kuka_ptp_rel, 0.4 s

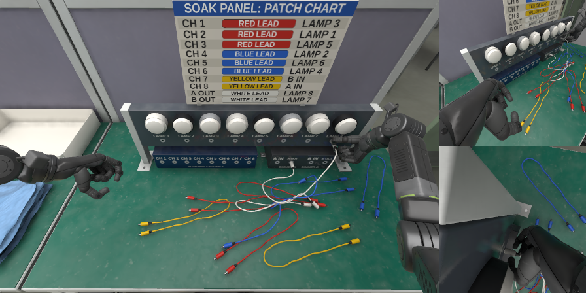R joints 37 33 0 62 48 -85 96, 579 -409 939, 45 75 -49, 2 -55 -83, 10, tips 17 29 106, 17 65 108, 7 44 74, -10 39 64, -21 39 58. L joints -4 69 2 120 92 -60 16, 352 274 1028, -21 -46 -86, -95 32 6, 13, tips 17 -27 106, 18 -66 108, 6 -43 75, -10 -40 66, -22 -39 60. Torso joints 393. Base. Head 0 47. Camera 71 0 1485, 68 0 -73, 0 -100 0

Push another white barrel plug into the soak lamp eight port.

R: GRIP(3.2)
R: SET_thumb({thumb_x -0.1, thumb_y 5.2, thumb_z -0.5})
R: SET_index({index_x 1.2, index_y -4.9, index_z 0.1})
R: SET_ring({ring_x 0.1, ring_y 1.2, ring_z 2.1})
R: SET_little({little_x -0.4, little_y -0.1, little_z 1.2})
L: GRIP(12.8)
